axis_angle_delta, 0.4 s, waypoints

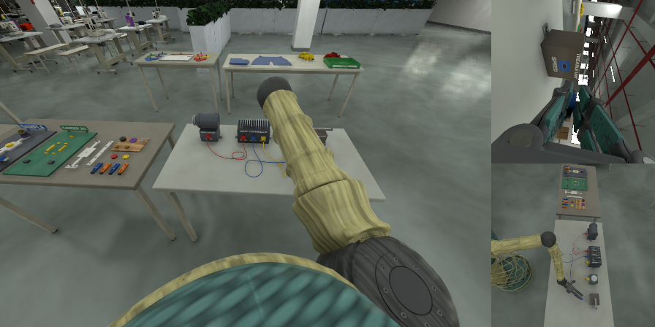R 609 -855 933, 35 -93 -7, -13 -12 98, 13. Base. Head -30 45. Camera 121 -42 1611, 61 -35 -71, -50 -87 0

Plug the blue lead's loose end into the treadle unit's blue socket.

position: 0.9 -2.3 -2.0; rotation: -0.44 0.52 0.73 15.5; gripper: 0.0
base: 0.0 0.0 0.0
head: 0.1 0.1
